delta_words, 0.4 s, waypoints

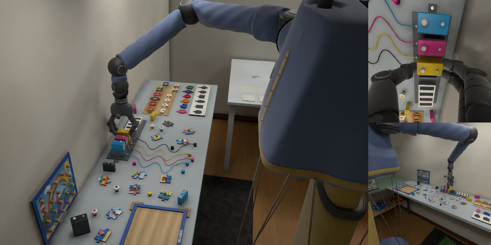R -297 953 1434, -3 100 6, -99 -4 14, 55, tips 0 -39 176, 15 39 178, -15 38 178. Base. Camera 1842, 1 53 85, 100 -1 0

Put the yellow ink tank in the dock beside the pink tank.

R down 8 tipaway 0 close 15t500515497i500487498m500487498 B500500500
